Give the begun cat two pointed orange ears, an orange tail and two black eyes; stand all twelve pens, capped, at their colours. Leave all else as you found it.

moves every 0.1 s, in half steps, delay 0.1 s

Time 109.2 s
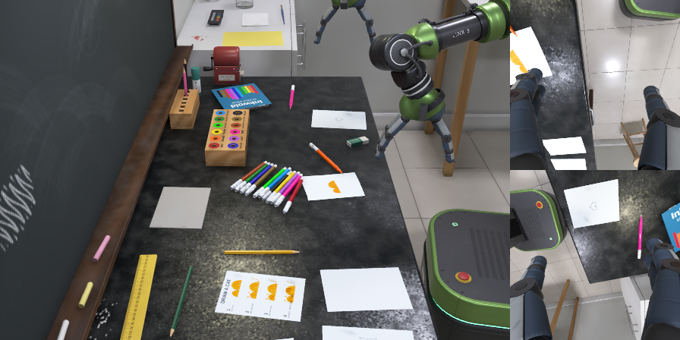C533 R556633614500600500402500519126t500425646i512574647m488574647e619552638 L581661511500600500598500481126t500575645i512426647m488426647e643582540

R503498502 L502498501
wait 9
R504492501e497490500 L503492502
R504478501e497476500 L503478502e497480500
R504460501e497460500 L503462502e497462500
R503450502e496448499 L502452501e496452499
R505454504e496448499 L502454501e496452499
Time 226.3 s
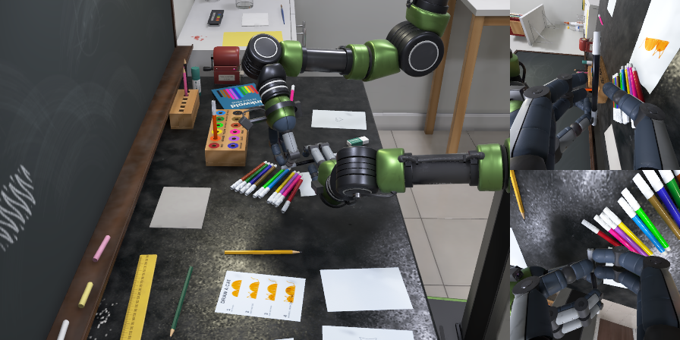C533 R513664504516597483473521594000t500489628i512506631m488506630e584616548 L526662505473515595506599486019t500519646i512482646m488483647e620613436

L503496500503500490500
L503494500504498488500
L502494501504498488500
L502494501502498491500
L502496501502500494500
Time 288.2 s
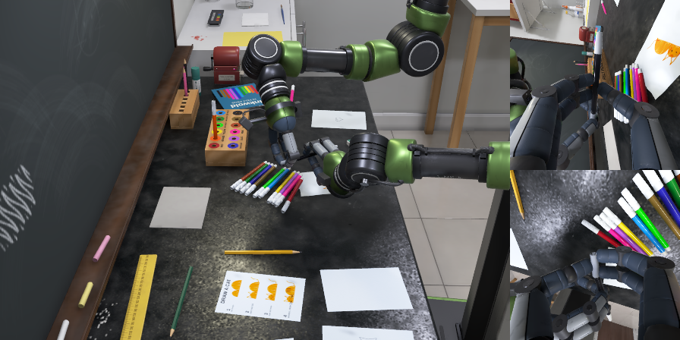C533 R513664504516597483473521594002t500490629i512509630m488510630e584616548 L526660509464517592510598486002t500511644i512491645m488492646e623611430

L502498491502514497500
L503498492503512500500
L502498494503508500500
hold
hold
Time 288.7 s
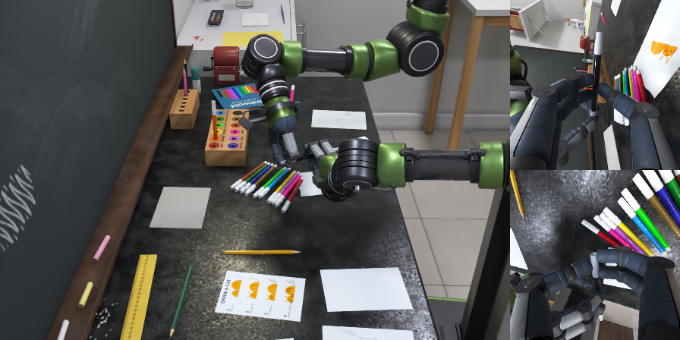C533 R513664504516597483473521594002t500490629i512509630m488510630e584616548 L526660507472516595510599487002t500511644i512491645m488492646e621612435

hold
L494500498
L488500496
L484500495
L482500494t500481490i500514493
L482500494
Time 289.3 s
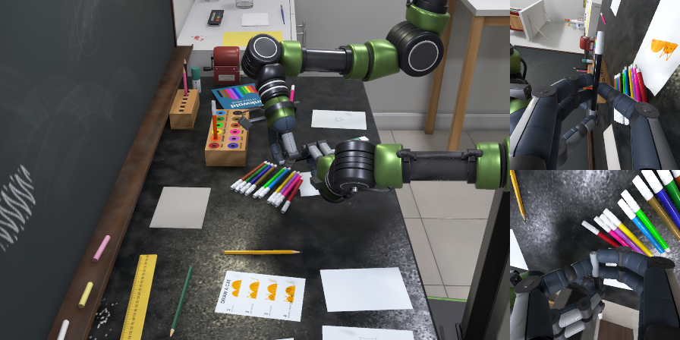C533 R512664504516597483473521594002t500490629i512509630m488510630e583616548 L525660506472516595511599487002t500511644i512491645m488491646e620613436

L484498495
hold
hold
L497498500
L504496501
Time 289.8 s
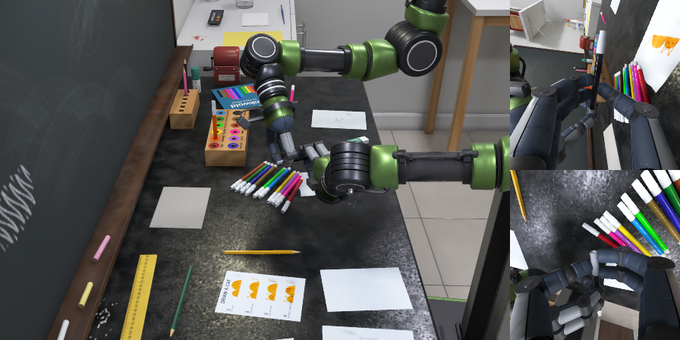C533 R512664504515597483473521594002t500490629i512509630m488510630e583616548 L523661506473516595511599487002t500510644i512491645m488491646e618613437

L508496503
L509496504
hold
hold
R504500501i500490495 L500498500500500500500
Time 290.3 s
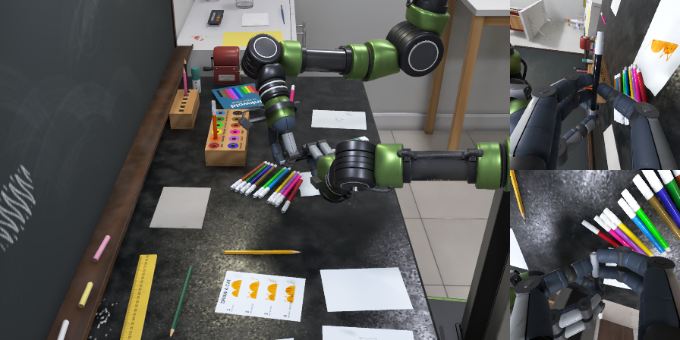C533 R513664504516597483473521594002t500490629i512509630m488510630e583616548 L525660506472516595511599487002t500510644i512491645m488491646e620613435

hold
hold
L504498501
L509496502
L509498502
L508498503
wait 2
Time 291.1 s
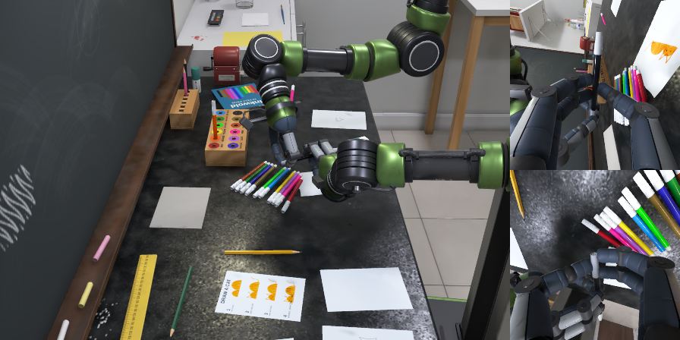C533 R513664504516597483473521594002t500490629i512509630m488510630e584616548 L526660507472516595511599487002t500510644i512491645m488491646e621612435

hold
L501500498t500491496i500508497m500508496
L498500499t500499500i500501500m500501500
L498500499t500501500i500499500m500499500
L498498499t500502500i500497500m500497500
L502498494t500503500i500496500m500496500
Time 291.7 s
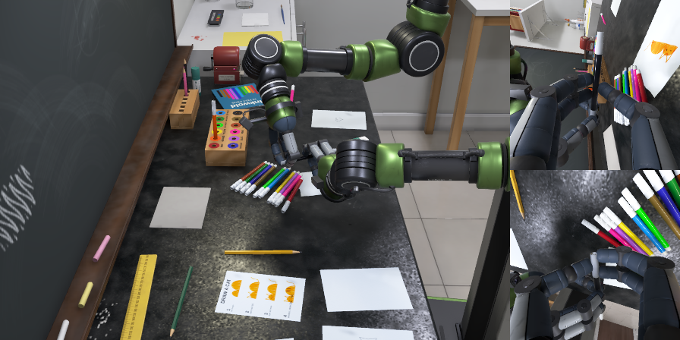C533 R513664504516597483473521594002t500490629i512509630m488510630e584616548 L526660507472516595511599487006t500512645i512489645m488490646e620612435

L504496488t500506500i500493500m500492500
L508496479t500507500
R502498501 L511494475t500505500i500496501
R500496507498500503500 L509496482t500502501i500498501
R497494518496500509500 Lt500501501
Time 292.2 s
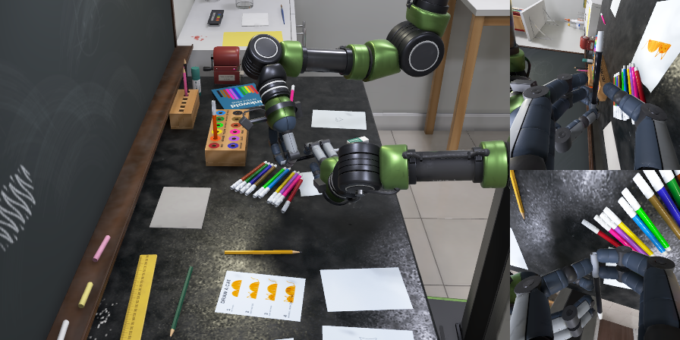C533 R513664504516597483473521594002t500490629i512509630m488510630e584616548 L527659503472516595511599487020t500519645i512482646m488482646e622612437

R492490534489500519500 Li500499501
R487484552483502527500 L501498498
R480478572477502538500 L500496483
R474472590473504547500 L495494469499504502500
R470468605473506554500 L464494471498512503500
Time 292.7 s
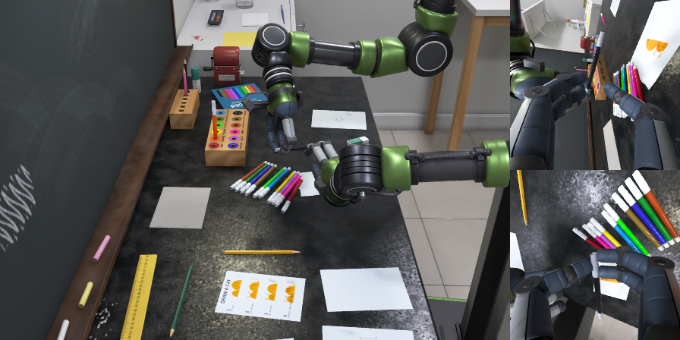C533 R509661514497596472470526592002t500490629i512509630m488510630e590618552 L527659501472516595511599487021t500520646i512481647m488482646e623612438

R466466614473508560500 L430490484499522504500
R464466617477510562500 L419478488496538505500
R460466619480510565500 L432464478498550503500
R460466619483512567500 L461456439497542500500
R461466620488514568500 L486458398498524499500
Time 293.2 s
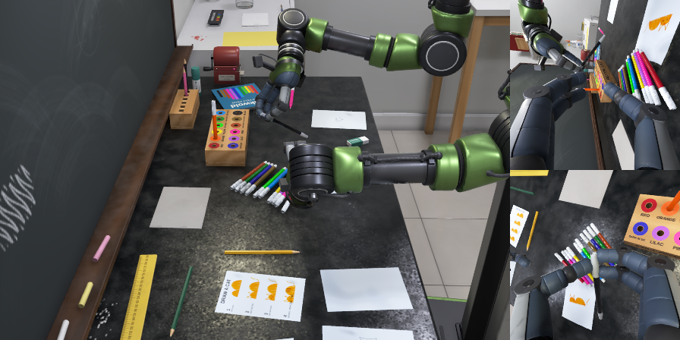C533 R500653539454577456462528588002t500490629i512509630m488510630e601619554 L514655496496516599504599484021t500520646i512481647m488482646e604617443

R462466619490514567500 L503466371500500497500
R462464619492514568500 L507476362502482497500
R458464621495514568500 L507486362502468497500
R457466622498514568500 L506490363502462497500
R457468620499514566500 L506494373502462497500
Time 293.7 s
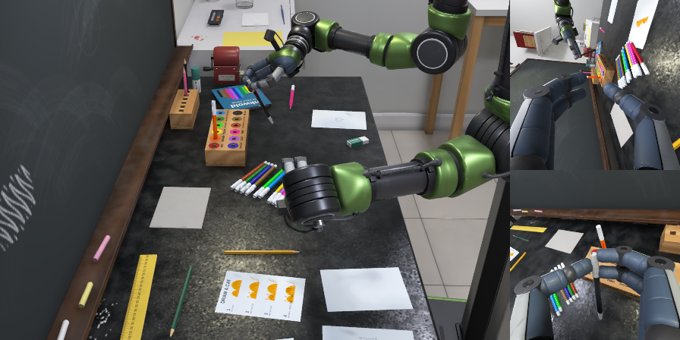C533 R490645566418539458460515590002t500490629i512509630m488510630e600619555 L513649467490516598507599485021t500520646i512481647m488482646e597618447

R460472612499514562500 L506496388502466497500
R467486592501514550500 L506496410501470498500
R475504571500512537500 L506496430501478498500
R486520542501506523500 L505498459501486498500
R494524518
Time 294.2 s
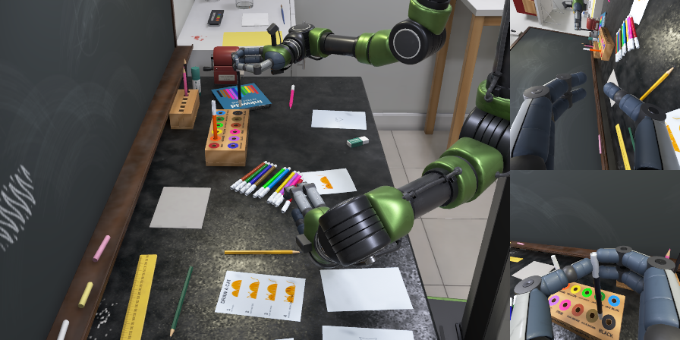C533 R482641588406504466466501594002t500490629i512509630m488510630e590617566 L513647445468515594512599488021t500520646i512481647m488482646e596618450

R500518503 L501500496500498500500
hold
hold
hold
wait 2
L501500498
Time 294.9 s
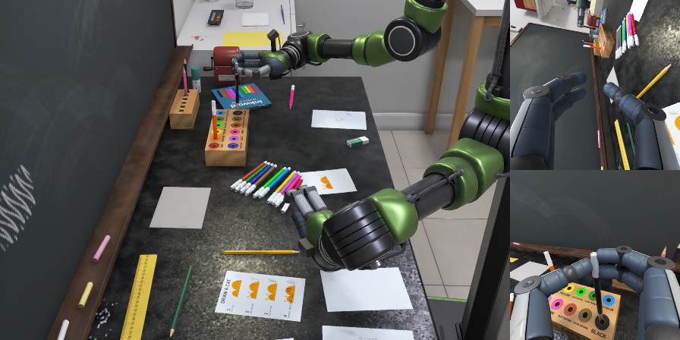C533 R481644589406501466466499594002t500490629i512509630m488510630e587616568 L513648444467515593512599489021t500520646i512481647m488482646e596618450

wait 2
R500500500 L501498498
R500502500501500498500
R500504500
R500506500503500500500
R502506501
R502506501
